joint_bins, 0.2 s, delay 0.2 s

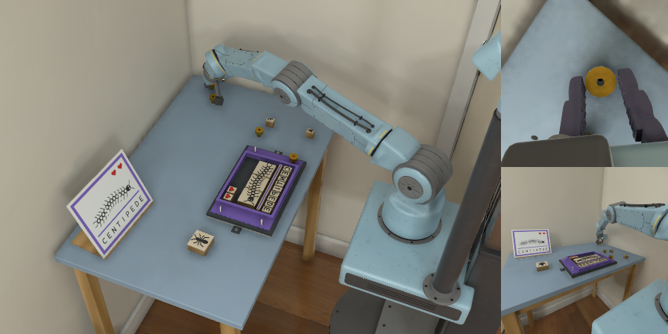R joints 16 75 -17 40 -3 41 6, 803 -323 27, 41 -33 -85, -62 -78 0, 30. Torso joints 462. Base. Camera 35 1140 1331, 27 -64 -72, -92 -39 0

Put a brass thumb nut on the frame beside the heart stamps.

128 128 128 128 128 128 128 0 128 128 128 128
